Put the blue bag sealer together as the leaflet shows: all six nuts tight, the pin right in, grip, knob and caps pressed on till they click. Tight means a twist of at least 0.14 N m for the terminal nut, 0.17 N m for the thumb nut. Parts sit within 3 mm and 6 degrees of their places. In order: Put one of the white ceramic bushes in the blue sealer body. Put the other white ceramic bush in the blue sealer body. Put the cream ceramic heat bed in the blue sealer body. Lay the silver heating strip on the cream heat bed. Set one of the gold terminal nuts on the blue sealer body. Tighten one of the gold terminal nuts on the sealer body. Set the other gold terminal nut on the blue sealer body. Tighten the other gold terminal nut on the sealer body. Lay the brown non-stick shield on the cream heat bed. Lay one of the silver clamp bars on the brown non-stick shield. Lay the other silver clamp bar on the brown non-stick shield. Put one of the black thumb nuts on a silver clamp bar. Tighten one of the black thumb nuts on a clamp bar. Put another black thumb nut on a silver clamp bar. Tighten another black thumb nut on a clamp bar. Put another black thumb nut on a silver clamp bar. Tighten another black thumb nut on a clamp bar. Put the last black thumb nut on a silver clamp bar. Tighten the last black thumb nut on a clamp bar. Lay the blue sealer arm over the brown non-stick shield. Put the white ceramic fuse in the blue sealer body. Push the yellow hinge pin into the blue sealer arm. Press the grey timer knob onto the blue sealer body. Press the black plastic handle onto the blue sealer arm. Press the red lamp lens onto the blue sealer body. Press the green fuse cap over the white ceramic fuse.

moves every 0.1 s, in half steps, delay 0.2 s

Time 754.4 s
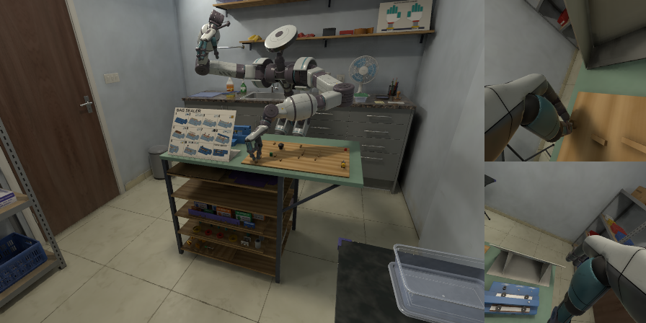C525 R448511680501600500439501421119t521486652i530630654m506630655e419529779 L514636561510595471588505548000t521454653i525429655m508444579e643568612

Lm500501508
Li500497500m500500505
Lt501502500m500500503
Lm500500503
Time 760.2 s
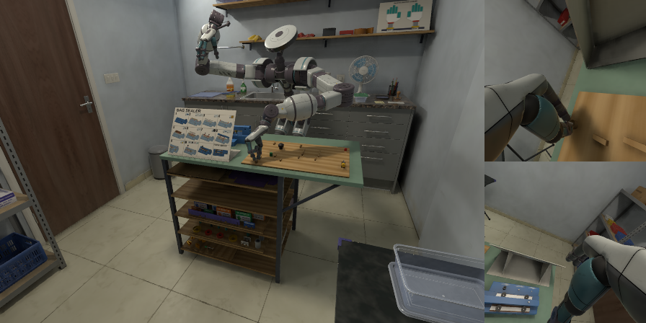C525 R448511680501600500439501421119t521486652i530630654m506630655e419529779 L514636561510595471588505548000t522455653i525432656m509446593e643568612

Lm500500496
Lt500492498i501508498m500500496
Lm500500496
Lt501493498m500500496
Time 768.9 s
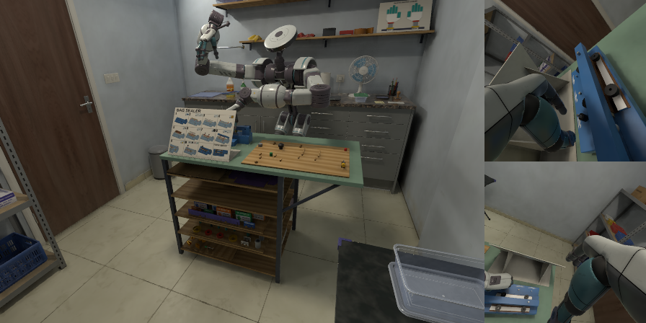C525 R448511680501600500439501421119t521486652i530630654m506630655e419529779 L476620638492595471600507496023t521472653i523412655m509446593e612567610

L605504422506506496500e624480512
L604506424506504496500e616478517
L606506425508504497500e616480523
L608506426508504497500e607480528
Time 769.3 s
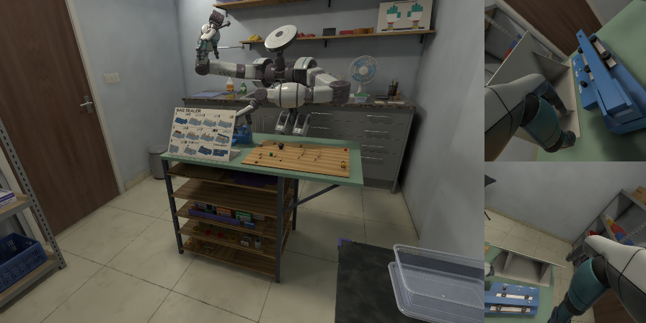C525 R448511680501600500439501421119t521486652i530630654m506630655e419529779 L501620621492597475599506492023t521472653i523412655m509446593e645562611

L607504423506504496500
L607506423506506496500
L606506425508506497500
L606506425508504497500
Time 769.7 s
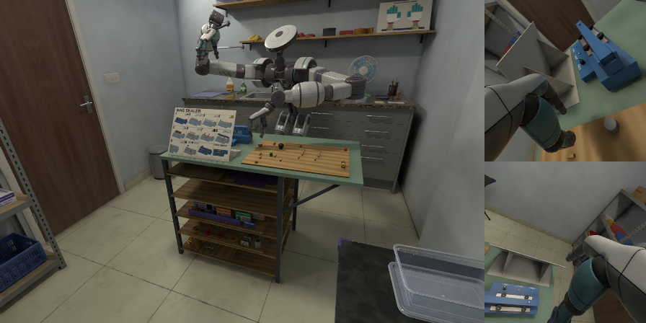C525 R448511680501600500439501421119t521486652i530630654m506630655e419529779 L521621607493598479599505489023t521472653i523412655m509446593e662559616

L606506425506504496500e564490534
L605506427506504496500e556488532
L603504426506504496500e549490528
L605506427506506496500e540492524
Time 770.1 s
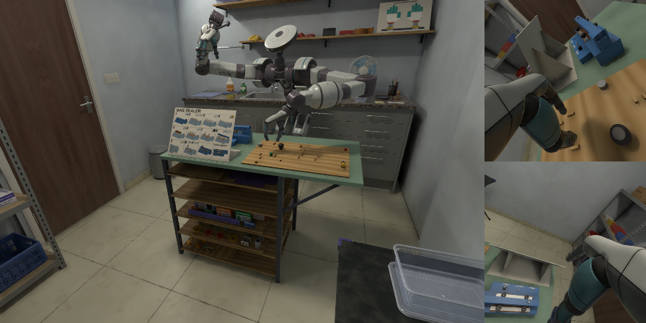C525 R448511680501600500439501421119t521486652i530630654m506630655e419529779 L543622591494599484599504485023t521472653i523412655m509446593e679557624

L604506424505506498500
L604504424506504496500
L605506427506504496500
L605504427506504496500
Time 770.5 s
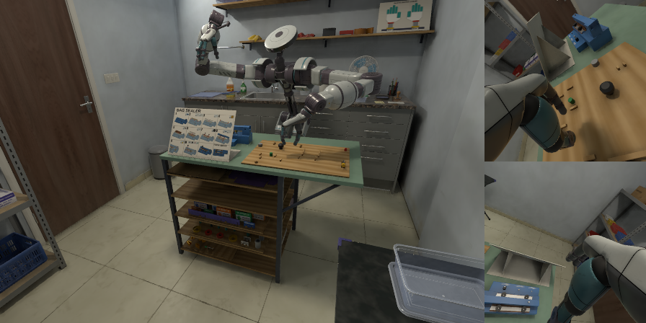C525 R448511680501600500439501421119t521486652i530630654m506630655e419529779 L565623575494599488598504481023t521472653i523412655m509446593e689556630

L606506425506506496500
L606506425506506496500e498496499
L604506424506504496500e490496493
L603504426507504495500e480502486
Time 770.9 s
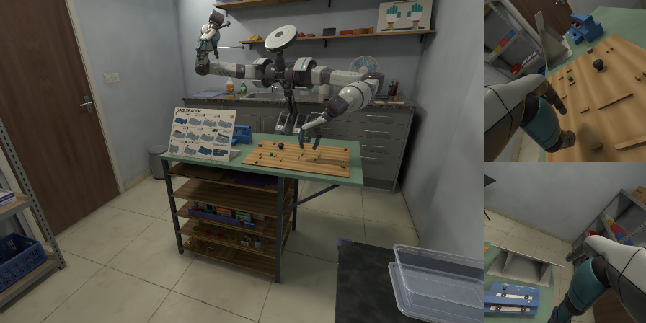C525 R448511680501600500439501421119t521486652i530630654m506630655e419529779 L588624560494600493597504478023t521472653i523412655m509446593e692556632

L601508430507504495500e475508483
L592506436504504495500e470508479
L577504444504504495500e469506482
L553504459
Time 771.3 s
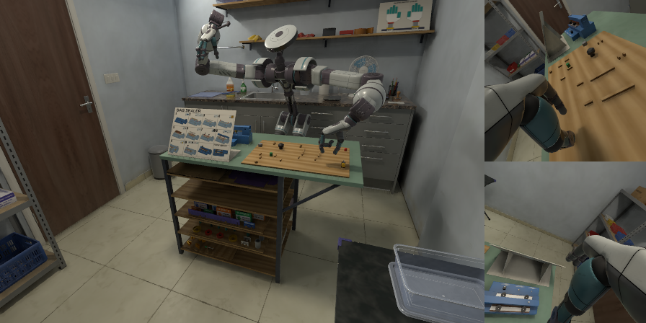C525 R448511680501600500439501421119t521486652i530630654m506630655e419529779 L610625544495600498597504474023t521472653i523412655m509446593e689557630

L532504476
L512500488500500496500
hold
L500500500
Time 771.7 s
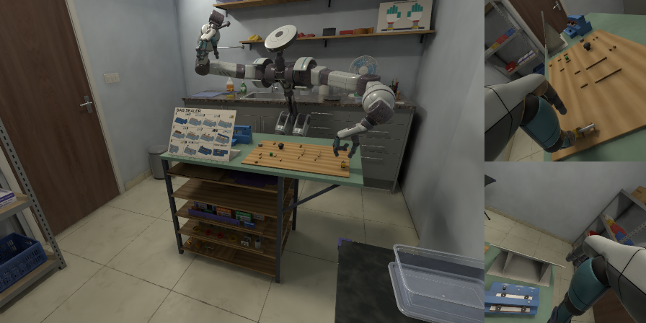C525 R448511680501600500439501421119t521486652i530630654m506630655e419529779 L623626535496600501596504473023t521472653i523412655m509446593e684558627

hold
L500506500t500497500i500502500
L499518497t500495500i500504500
L498532495500502500500i500504500
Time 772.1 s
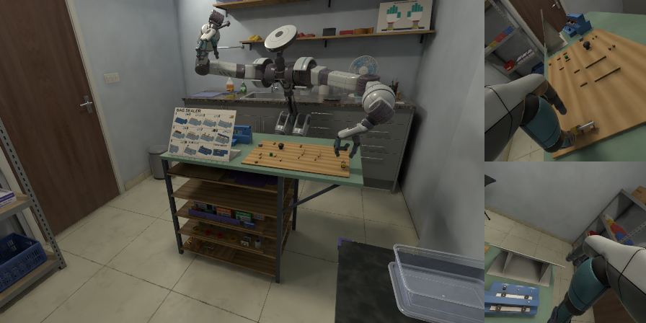C525 R448511680501600500439501421119t521486652i530630654m506630655e419529779 L624626535497600501596503473023t521472653i523412655m509446593e684558626

L498546495t500496500i500504500
L498550495t500496500i501504500
L499540497t500496500i501504500
L500524500t500496500i501504500
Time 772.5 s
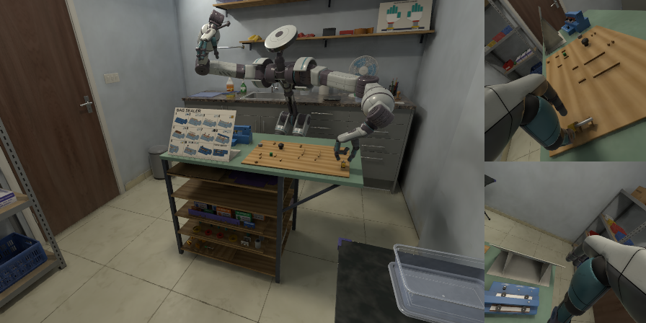C525 R448511680501600500439501421119t521486652i530630654m506630655e419529779 L623632534497600501596503472016t522467653i523416655m509446593e681560625

L500510500t500496500i500504500
Lt500496500i500504500
Lt500496500i500504500
Lt499499500i500504500
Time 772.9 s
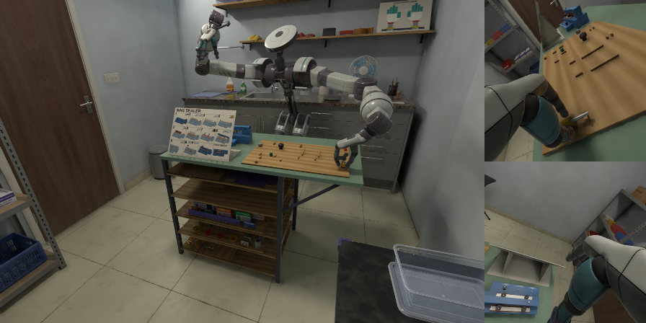C525 R448511680501600500439501421119t521486652i530630654m506630655e419529779 L623638533497600501596503472009t522462653i524421655m509446593e680563624

Lt500501500i501504500
Lt500499500i500501500
Lt501492498i501505498m500500498
Lt501486497i501510497m500501496
